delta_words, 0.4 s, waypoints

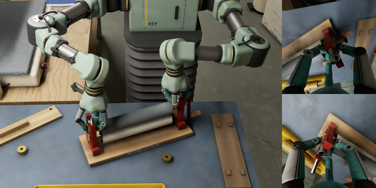R -151 1018 933, -7 100 -6, 92 8 38, 19, tips 0 -31 147, 7 6 145, -11 7 144. L 132 1018 1043, 8 100 4, 92 -9 39, 18, tips 0 31 147, 9 -6 145, -7 -6 145. Base. Camera 1148, 0 68 73, 100 -1 0

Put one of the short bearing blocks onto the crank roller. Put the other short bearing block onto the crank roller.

R down 2 open 7t500495500i504502500m496502500 L right 0 tipaway 0 open 7t500504500i504498500m496498500 B500500500
